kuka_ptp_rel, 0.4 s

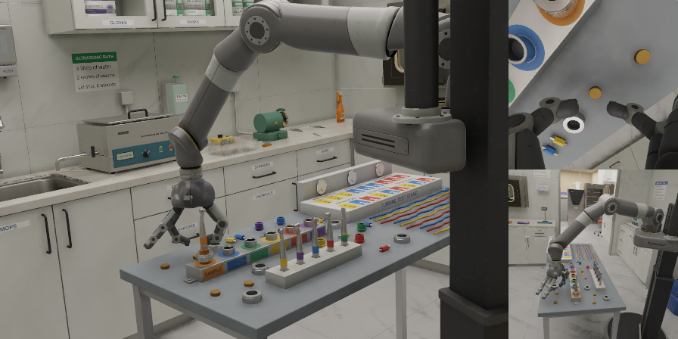R joints -44 74 -13 65 6 51 -54, 604 397 860, -1 0 -100, 40 92 -1, 39, tips 0 -32 158, 30 124 158, 0 29 161, -30 124 158. Torso joints 941. Base. Camera -856 693 1338, 94 -30 -19, -31 -95 -6

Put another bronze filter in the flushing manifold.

PTP_REL {A1 -0.31, A2 1.08, A3 0.00, A4 -1.60, A5 -0.26, A6 0.60, A7 0.56}
GRIP(38.8)
